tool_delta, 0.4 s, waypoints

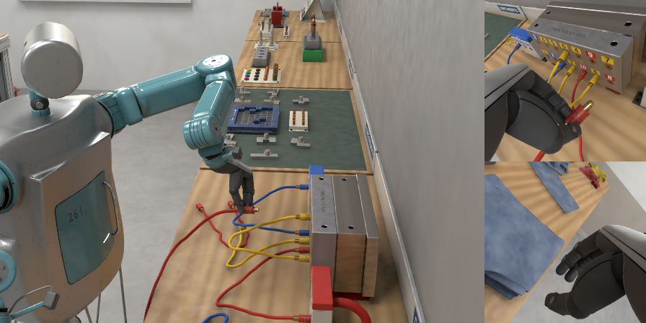R -365 743 739, 0 100 0, 2 0 -100, 27, tips 15 26 124, 21 68 125, 4 68 125. L 3 712 1376, 13 95 -28, -51 -18 -84, 9, tips 16 -36 122, 17 -62 125, 4 -59 124. Base. Camera 981, 0 40 92, 100 0 0

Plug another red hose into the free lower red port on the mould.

R500500500 L506402624512489454491t503467483i504525489m501509495 B500500500
